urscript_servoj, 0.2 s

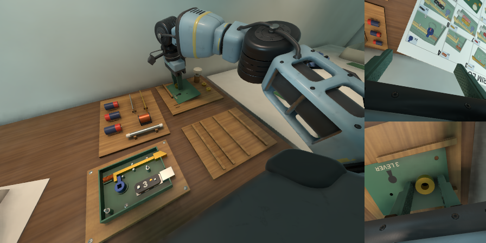R joints 139 19 -108 46 -79 92 -64, 696 -251 33, 0 -14 -99, 100 0 0, 43. L joints 170 60 -75 114 -66 114 -120, 397 300 317, 41 0 -91, 0 100 0, 110. Torso joints 259. Base. Head -27 48. Camera 228 -36 338, 60 -31 -74, -45 -89 0
servoj([2.4228, 0.3237, -1.8888, 0.8115, -1.3707, 1.6042, -1.1198]) # right
rq_move(155) # right
servoj([2.9736, 1.0452, -1.3164, 1.9819, -1.1583, 1.9909, -2.0922]) # left
rq_move(0) # left
set_torso([0.259])
set_base([0.000, 0.000, 0.0000])
set_head([-0.4719, 0.8302])

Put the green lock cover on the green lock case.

rq_move(248) # right
set_head([-0.4701, 0.8288])
